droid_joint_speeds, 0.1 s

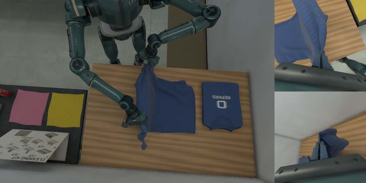R joints 82 13 -93 55 -132 33 -91, 754 -44 1071, 80 26 -54, -10 -83 -55, 3. L joints 97 41 -102 129 70 -65 41, 396 63 1060, 32 -28 -91, -78 -63 -8, 4. Torso joints 494. Base. Camera 728 -71 2018, -21 5 -98, 26 96 -1

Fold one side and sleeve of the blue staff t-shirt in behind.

[-0.05, 0.27, -0.12, 0.27, -0.05, 0.06, -0.08, 1.00, -0.23, -0.41, -0.04, -0.11, -0.26, -0.04, 0.39, 1.00, -0.002, 0.000, 0.000, 0.00]
